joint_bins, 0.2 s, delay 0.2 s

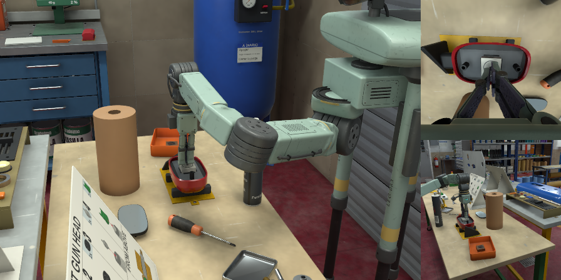R joints -39 100 75 119 73 98 94, 602 -149 99, 0 0 -100, -7 100 0, 1. Torso joints 620. Base. Camera 805 1086 690, -20 -90 -39, -98 21 1

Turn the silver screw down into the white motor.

130 123 126 129 131 132 195 9 128 128 128 128
